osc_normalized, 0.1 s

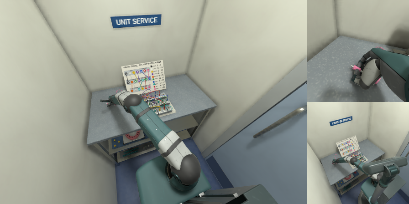R 768 345 7, 10 50 -86, 98 -19 0, 1, tips 18 35 106, 19 56 107, 6 45 63. Base. Head -19 47. Camera 16 148 740, 65 -22 -73, -32 -95 0

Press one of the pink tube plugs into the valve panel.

[0.003, -0.033, 0.157, -0.023, -0.020, 0.013, 1.00, -0.007, -0.019, 0.013, -0.010, 0.017, 0.018, 0.000, 0.000, -0.006, 0.000, 0.000, 0.000, 0.000, 0.000]
